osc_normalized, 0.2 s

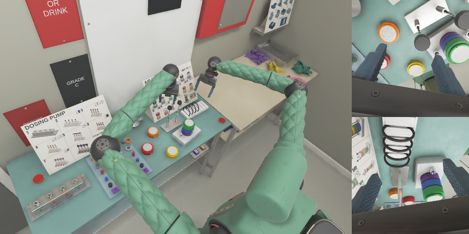R 768 -472 186, -13 38 -92, -95 -32 0, 94. L 780 -164 261, 0 0 -100, -68 -73 0, 70. Base. Camera 129 460 1152, 44 -49 -75, -64 -76 12

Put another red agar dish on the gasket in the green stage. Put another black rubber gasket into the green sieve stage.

[0.020, -0.030, -0.102, 0.082, 0.025, -0.144, -0.71, 0.233, 0.168, -0.057, -0.004, -0.008, 0.155, -0.26, 0.000, 0.000, 0.000]
